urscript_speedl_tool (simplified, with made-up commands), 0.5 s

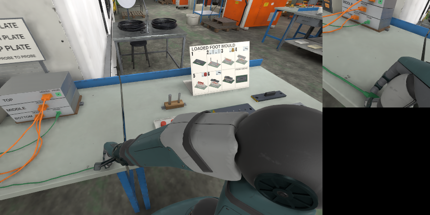R -227 560 285, -41 89 -20, -41 2 91, 2, tips 16 35 124, 16 59 125, 6 44 71. Base. Head -15 42. Camera 575, 0 67 74, 100 0 0

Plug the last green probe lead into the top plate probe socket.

speedl(in_tool([-0.001, 0.013, 0.000, 0.03, -0.11, -0.09]), a=5)
rq_move(255)
set_thumb([0.000, 0.000, 0.000])
set_index([0.000, 0.000, 0.000])
set_middle([0.000, 0.001, -0.008])
set_base([0.000, 0.000, 0.000])
set_head([0.00, 0.00])
